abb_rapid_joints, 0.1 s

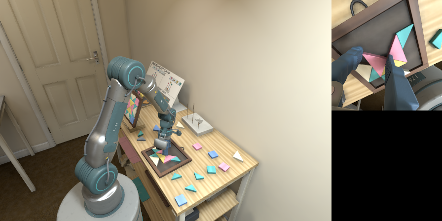R joints 5 25 124 -6 40 -113, 427 -51 32, -16 -6 -99, -90 -39 17, 58. Torso joints 142. Base. Camera -205 -511 840, 68 49 -55, 58 -82 -1
MoveAbsJ [4.9,25.2,123.7,-6.2,40.1,-113.3], vmax, fine, tool0;
g_MoveTo 58.2;
Set_torso [142.2];
Set_base [0.0,0.0,0.0];

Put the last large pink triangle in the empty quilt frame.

MoveAbsJ [4.9,25.3,123.6,-6.3,40.2,-113.7], vmax, fine, tool0;
g_MoveTo 68.3;
Set_base [0.0,-0.1,0.0];
